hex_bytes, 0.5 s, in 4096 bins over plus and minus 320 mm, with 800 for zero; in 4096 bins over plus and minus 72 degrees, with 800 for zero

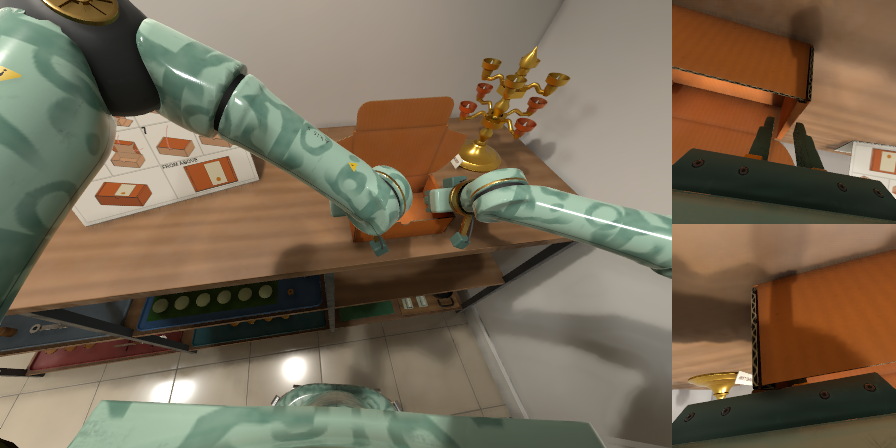R 242 420 380, -8 75 65, -99 0 -13, 9. L 36 377 340, -8 74 67, -99 1 -13, 28. Base. Head 2 54. Camera 445, 0 81 59, 100 0 0

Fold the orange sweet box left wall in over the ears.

72B89D7E37B17FF7AEFFF7E2A3364892AA7B79B836800800800800800
